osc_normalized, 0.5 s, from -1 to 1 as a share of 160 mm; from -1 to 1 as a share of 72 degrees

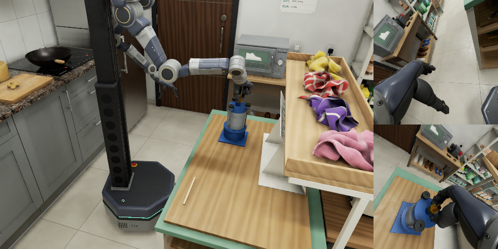R 593 -215 1046, 0 0 -100, 51 86 0, 20, tips 13 29 124, 24 64 126, 7 64 125, -10 41 57, -21 40 52. L 190 289 797, 0 0 -100, -96 -29 0, 96, tips 15 12 123, 21 -106 124, 4 -106 125, -13 -107 122, -28 -104 102. Base. Camera 370 -1440 1655, -2 85 -53, 100 4 2

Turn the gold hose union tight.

[0.004, -0.001, -0.002, 0.000, 0.000, 0.000, 0.85, -0.022, -0.160, 0.054, 0.015, 0.091, 0.026, 0.004, 0.081, 0.032, 0.002, 0.001, 0.001, -0.007, 0.004, -0.003, 0.003, -0.001, 0.000, 0.000, 0.000, 0.000, -1.00, 0.000, 0.000, 0.000, 0.000, 0.000, 0.000, 0.000, 0.000, 0.000, 0.000, 0.000, 0.000, 0.000, 0.000, 0.000, 0.000, 0.000, 0.000]
